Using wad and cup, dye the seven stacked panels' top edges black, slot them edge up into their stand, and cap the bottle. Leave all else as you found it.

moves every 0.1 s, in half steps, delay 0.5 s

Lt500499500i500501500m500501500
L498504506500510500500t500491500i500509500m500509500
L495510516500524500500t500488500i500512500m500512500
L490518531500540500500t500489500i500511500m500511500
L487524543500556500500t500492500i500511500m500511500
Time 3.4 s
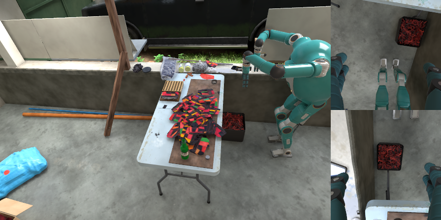C541 R683788709499600500486500401126t500425646i512574647m488574647e727738770 L637774631500600500513500599126t500575645i512426647m488426647e665713562

L485528549500566500500t500493500i500511500m500511500
L485528549500568502500t500494500i500511500m500511500
L485526549500568502500t500494500i500504500m500504500
L485528549500568502500t500494500i500504500m500504500
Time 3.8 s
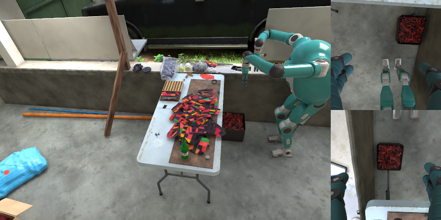C541 R683788709499600500486500401126t500425646i512574647m488574647e727738770 L636775634501600500526500597112t500565646i512436647m488436647e665714564

L485528549500568500500t500497500i500500499m500500499
L485528547500568500500t500495501i500508500m500508500
L486524541500560502500t500499500i500502500m500502500
L490520533500546502500t500498499i500503500m500503500
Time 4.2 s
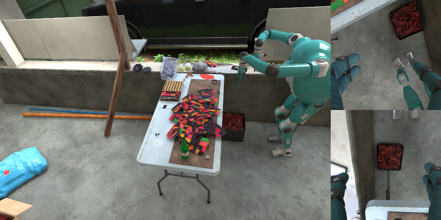C541 R683788709499600501486500401126t500425646i512574647m488574647e727738770 L632782646500600500573500568089t500556646i512449647m488449647e663719577

L493512518500528500500t500486499i500510500m500510500
L498504508t500498499i500499500m500499500
hold
L500500500502500502500i500494500m500494500
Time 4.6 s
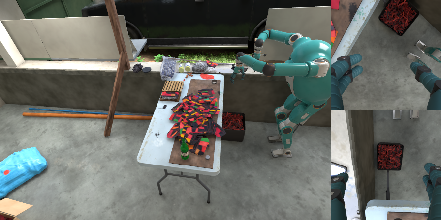C541 R683788709499600501486500401126t500425646i512574647m488574647e727738770 L630787655500600499595500530081t500551646i512453647m488453647e663723587

Lt500503500
L500500500500500500500
hold
hold
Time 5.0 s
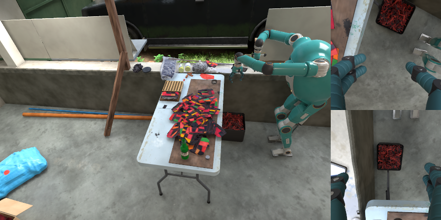C541 R683788709499600500486500401126t500425646i512574647m488574647e727738770 L629789658500600499599500513071t500545646i512457647m488457647e664725593

B503503495
B511509484
B520516472
B523519468
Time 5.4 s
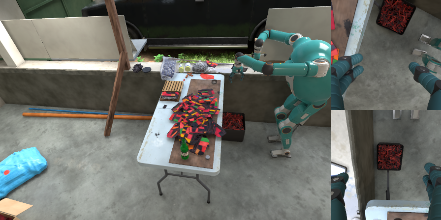C541 R683788709499600500486500401126t500425646i512574647m488574647e727738770 L629789658500600500599500513079t500549645i512453647m488453647e664725592

B518515475
B509507488
hold
L506496504 B499499500
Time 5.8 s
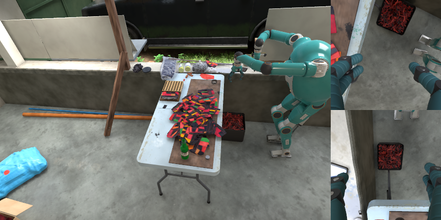C541 R683788710499600500481500402126t500425646i512574647m488574647e728738768 L626789662500600500600500509080t500549645i512453647m488453647e657725594

B500501498
B502502497
B504503496
B504503494
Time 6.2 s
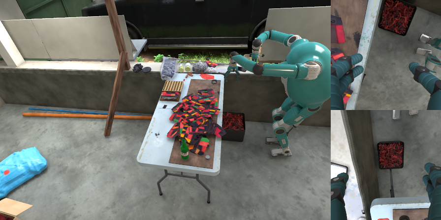C541 R680788711500600501477500403126t500425646i512574647m488574647e729738766 L621789665500600500600500504080t500549645i512452647m488452647e649725596

B505504493
B505504493
B506505492
B506505491
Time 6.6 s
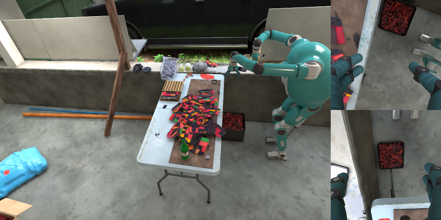C541 R680788711499600501476500403126t500425646i512574647m488574647e729738766 L620789665500600500600500503080t500549645i512452647m488452647e648725596

B506506491
B507506490
B508506490
B508506489
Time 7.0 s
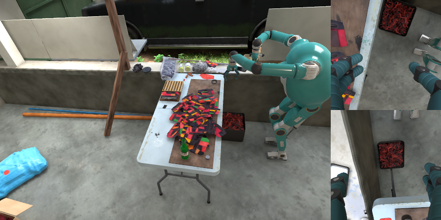C541 R679788711499600501474500403126t500425646i512574647m488574647e730738766 L618789667500600500600500501080t500549645i512452647m488452647e645725597

B507507489
B508507488
B508507488
B508507488
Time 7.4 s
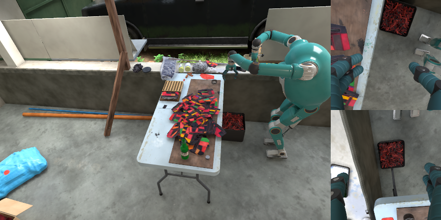C541 R678788712499600501471500404126t500425646i512574647m488574647e730738764 L616789669500600500600500498080t500549645i512452647m488452647e640725599

B508506489
B508506489
B508507489
B508507489
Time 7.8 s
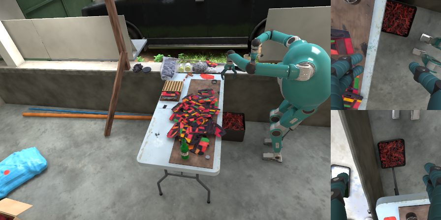C541 R677788712499600501468500405126t500425646i512574647m488574647e731738763 L614789672500600500600500494080t500549645i512452647m488452647e635725601

B508506489
B507506489
B506506490
B506505491
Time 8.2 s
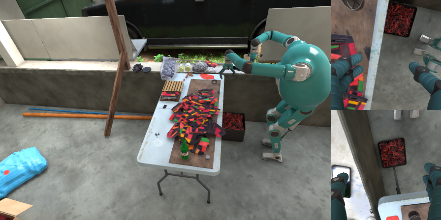C541 R676788713499600501465500406126t500425646i512574647m488574647e731738762 L611789675500600500600500491080t500549645i512452647m488452647e632725603

B506505492
B506505492
B505504493
B504503494
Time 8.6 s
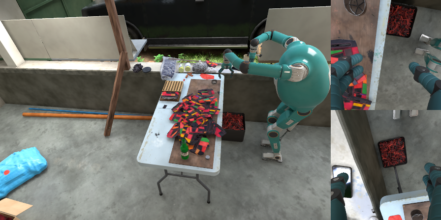C541 R675788714500600501461500408126t500425646i512574647m488574647e732738761 L609789678500600500599500487080t500549645i512452647m488452647e626725605

B503503495
B503503496
B503502497
B502501498
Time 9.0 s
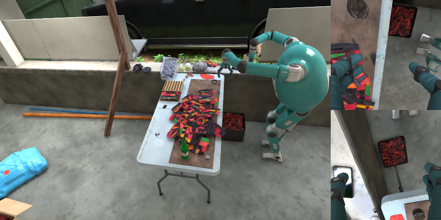C541 R674788714500600501459500409126t500425646i512574647m488574647e732738760 L607789680500600500599500485080t500549645i512452647m488452647e622725607

hold
hold
hold
hold
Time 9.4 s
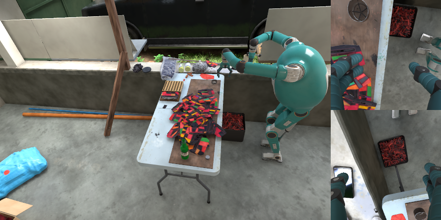C541 R673788714500600501458500409126t500425646i512574647m488574647e732738759 L606789681500600500599500484080t500549645i512452647m488452647e621725608

hold
hold
hold
hold
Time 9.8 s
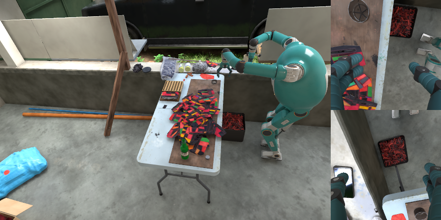C541 R673788714500600501458500409126t500425646i512574647m488574647e732738759 L606789681500600500599500484080t500549645i512452647m488452647e620725608

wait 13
L498500498 B500500499
L498500496 B500500498
L498500494500498500500 B500500496
L496500492 B499501495
L493500490500496500500 B499501493
L493500486 B500501492
L493500486500498500500 B500501491
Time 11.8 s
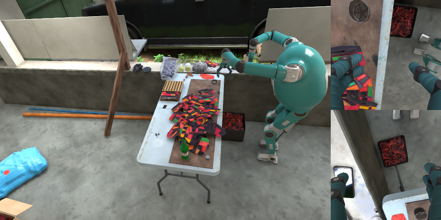C541 R674788715500600501458500409126t500425646i512574647m488574647e733738759 L606789681500600500599500483080t500549645i512452647m488452647e620725608

L491500487500496500500 B499501490
L489500485500494500500 B499501489
L491500483 B499501488
L489500481500496500500 B499501486
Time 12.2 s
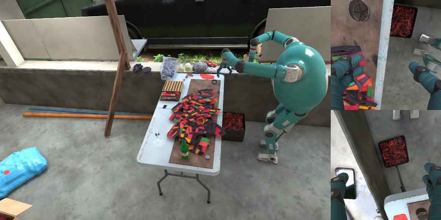C541 R676788715499600501456500410126t500425646i512574647m488574647e736738759 L606789681500600500599500484080t500549645i512452647m488452647e619725608

L487500479500494500500 B499502485
L487500477500494500500 B499502484
L486500475500494500500 B499502483
L484500475500492500500 B499502483
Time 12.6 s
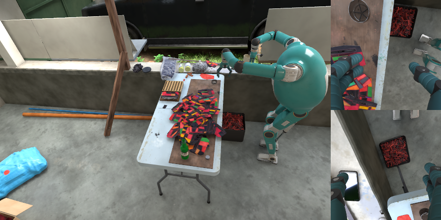C541 R679788716500600501453500412126t500425646i512574647m488574647e741738758 L606789682500600500599500483080t500549645i512452647m488452647e617725608

L484500473500492500500 B498502482
L484500471500492500500 B498502481
L484500471500492500500 B499502479
L482500471500492500500 B499502479
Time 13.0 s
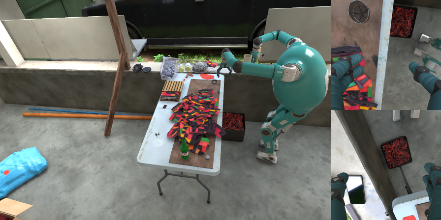C541 R684788718500600501448500414126t500425646i512574647m488574647e747738756 L606789682500600500599500483080t500549645i512452647m488452647e614724607

L482500469498492498500 B498502478
L480500467498492498500 B498502478
L482500467500492500500 B498502477
L480500467500492500500 B499503477
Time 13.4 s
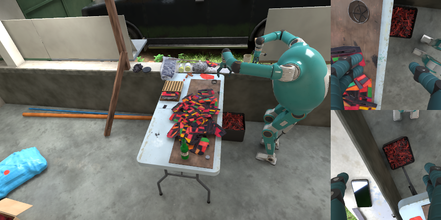C541 R689788719500600501444500417126t500425646i512574647m488574647e753738755 L607789682499600500599501483080t500549645i512452647m488452647e612724607

L480500465500490500500 B499503477
L478500465500490500500 B498503476
L480500465500490500500 B498502476
L482498465500492500500 B498502475
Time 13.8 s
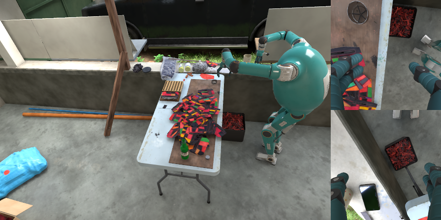C541 R696788721500600501439500421126t500425646i512574647m488574647e763738752 L607789682500600500599500483080t500549645i512452647m488452647e609724608

L480500465500492500500 B498502475
L480502465500490500500 B498503475
L478500465500490500500 B499503476
L480500465500490500500 B499503476
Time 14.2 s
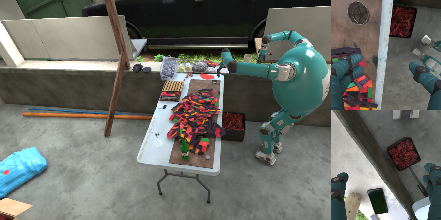C541 R704788722500600501433500426126t500425646i512574647m488574647e772738748 L607789683500600500599500483080t500549645i512452647m488452647e605723608

L480500465500490500500 B498502476
L480500467500492500500 B498502476
L480500467500492500500 B498503476
L480500467498490500500 B498503477
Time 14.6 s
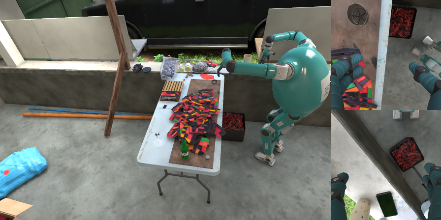C541 R712788722500600501428500431126t500425646i512574647m488574647e782738743 L607789683500600500598500482080t500549645i512452647m488452647e602723609

L480502465498492500500 B499502478
L480500467500492500500 B499502478
L482500471500492500500 B498502478
L482500471500492500500 B498502479
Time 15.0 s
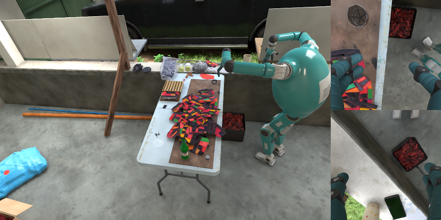C541 R720788722500600501423500437126t500425646i512574647m488574647e792738738 L608789684500600501598501482080t500549645i512452647m488452647e599722609

L484500469500492498500 B499502480
L482500473500492498500 B499502480
L482500475500492500500 B499502481
L486500475500494500500 B498502482
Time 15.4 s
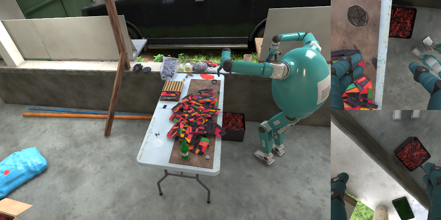C541 R727788721500600501418500442126t500425646i512574647m488574647e800738732 L608789684499600500598501482080t500549645i512452647m488452647e596722610

L487500477500494500500e494490474 B498502483
L487500477500494500500e497488480 B499502484
L487500479500494500500 B499502486
L487500483500494500500 B499501487
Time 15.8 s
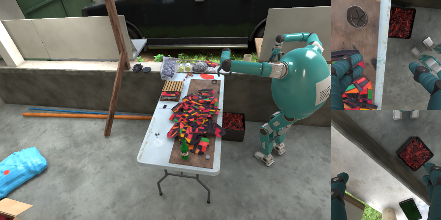C541 R734788720500600501415500448126t500425646i512574647m488574647e809738725 L608789685500600500598500481080t500549645i512452647m488452647e594721611

L489502483 B499501487
L491498485500496500500 B499501488
L491500487500496500500 B499501490
L491500487500496500500 B500501491
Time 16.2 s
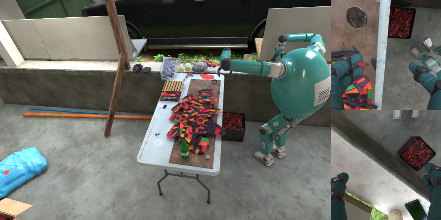C541 R739788719500600501412500452126t500425646i512574647m488574647e813738721 L608789685500600500598500481080t500549645i512452647m488452647e593719612

L493500488 B500501492
L494500492500498500500 B500501494
L496500494 B499501495
L498500494500498500500 B499500496
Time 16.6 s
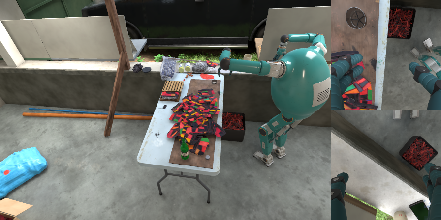C541 R743788718500600501411500455126t500425646i512574647m488574647e818738716 L608789685500600500598500481080t500549645i512452647m488452647e592718613

L498500496
B500500499
hold
hold
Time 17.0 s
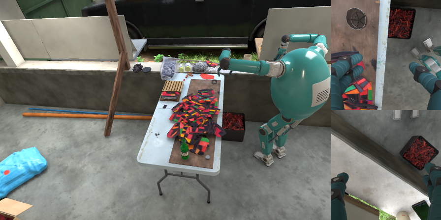C541 R745788717500600501410500457126t500425646i512574647m488574647e819738714 L608789685500600500598500480080t500549645i512452647m488452647e591718613

L500500498
hold
hold
L491502513
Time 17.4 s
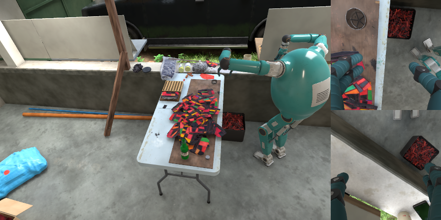C541 R746788717500600501409500458126t500425646i512574647m488574647e820738713 L609789685500600500598500481080t500549645i512452647m488452647e591718613

L481506525500498500500
L472508540500496500500
L465510552500496500500
L461510556500496500500
L461510556
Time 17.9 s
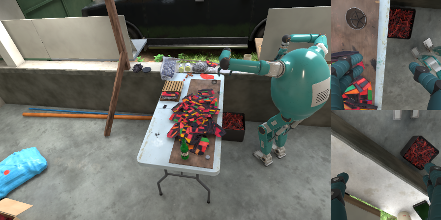C541 R746788717500600501409500458126t500425646i512574647m488574647e820738713 L608789685500600500598500481080t500549645i512452647m488452647e591718614

L461510556500496502500
L463510554
L469508544502496502500
L478506531
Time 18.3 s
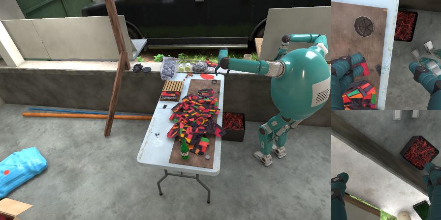C541 R746788717500600501409500458126t500425646i512574647m488574647e820738713 L602791695500600500599500483080t500549645i512452647m488452647e594722623

L487504517
hold
L500500500500500500500
hold
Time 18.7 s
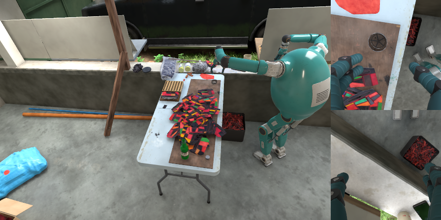C541 R746788717500600501409500458126t500425646i512574647m488574647e820738713 L594794707500600499599500486080t500549645i512452647m488452647e598725634

hold
R491482511506498504500t500504500i500496500m500496500 L498524500t500498500
R481464521514498507500t500512500i500488500m500488500 L496552498t500494500i500503500m500503500
R470444532521496513500 L496584496t500496500
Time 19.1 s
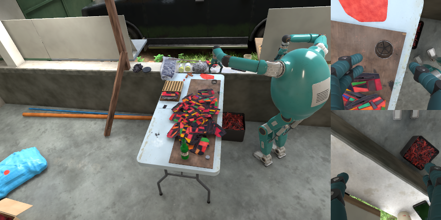C541 R746788717500600501409500458126t500425646i512574647m488574647e820738713 L591794710500600500599500487080t500549645i512452647m488452647e600726636

R460428540527494516500t500510499i500490499m500490499 L494600496t500498500i500502500m500502500
R457420545529494516500t500507499i500490499m500490499 L496586498t500495500i500505500m500505500
R457420547529494516500t500506500i500490500m500490500 L498560500t500499500i500501500m500501500
R459422547529494518500t500506500i500495500m500495500 L498540500t500495500i500504500m500504500
R459422545529494518500t500506500i500496500m500496500 L500528500i500504500m500504500
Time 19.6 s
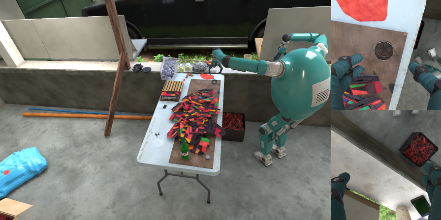C541 R744784719497600506410500457121t500430646i512568647m488568647e819736714 L591800710500600500599500487077t500547645i512453647m488453647e600729637

R457422545529494518500t500498500i500497500m500497500 L500514500t500488500i500512500m500512500
R457422547529494518500t500501501i500493500m500493500 Lt500489500i500512500m500512500
R457422547531494516500t500503500i500499500m500499500 Lt500499500i500503500m500503500
R459424545529494516500i500498500m500498500 Lt500497499i500501499m500502499
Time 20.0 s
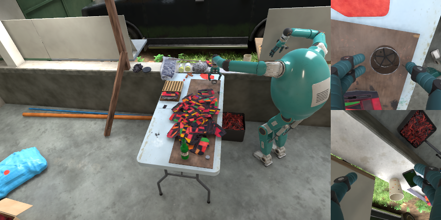C541 R733765731483594529412499452094t500442645i512553646m488553646e815730717 L590819710500600500599500487069t500543645i512457647m488457647e603739639

R466438536523494515500i500502500m500502500 Lt500493498i500503499m500504499
R475456526517496511500i500502500m500502500 L500498500t500490498i500506499m500506499
R489478513510498505500 L500486500t500492499
L500470500t500492499i500507499m500508499
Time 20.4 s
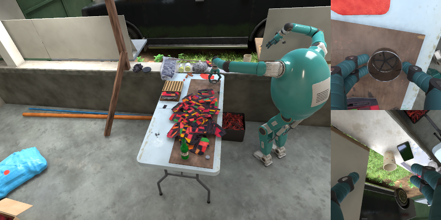C541 R724747741470583547415499448087t500444646i512548646m488548646e810726719 L590822710500600500599500487051t500534646i512466647m488466647e603740639

R500500500 L500454500t500492499i500508499
L502442500
L506436500500496500500i500507499
L510438495500488500500
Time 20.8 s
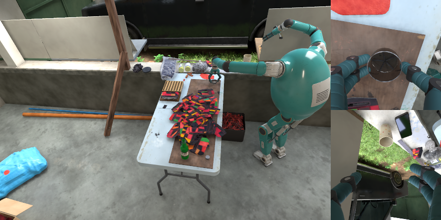C541 R717736748462572558417500445084t500448646i512549647m488549647e808725720 L590822710500600500599500487050t500533645i512466646m488465646e603740639

L518442493500464500500e489460487
L524446493500438498500
L529450490500424498500
L531452488500422498500
